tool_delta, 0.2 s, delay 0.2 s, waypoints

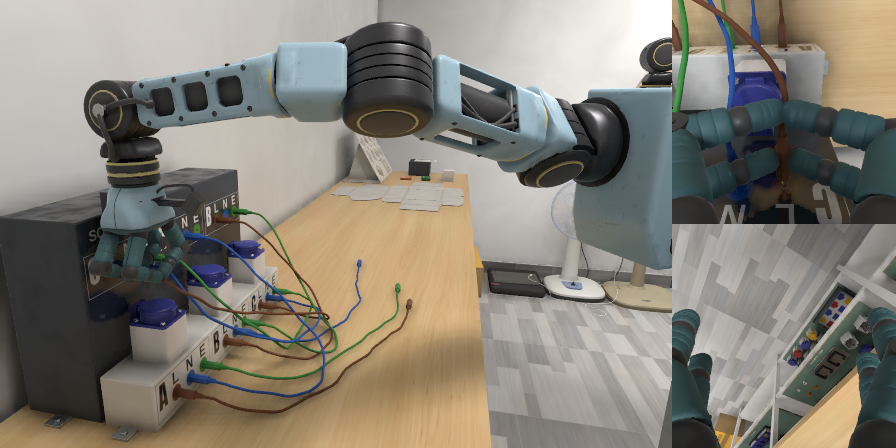R 669 139 1053, 0 100 0, -96 0 -28, 112, tips 19 -66 131, 19 66 131, -19 66 131, -19 -66 131. L -240 238 580, 2 100 -1, -27 0 -96, 0, tips 19 5 108, 19 -7 109, -19 -11 107, -19 10 107. Base. Camera 416, 0 26 97, 100 0 0

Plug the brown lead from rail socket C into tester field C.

R501499500 L492501500500500500500t500492494i500513490m500511492r500489492 B500500500
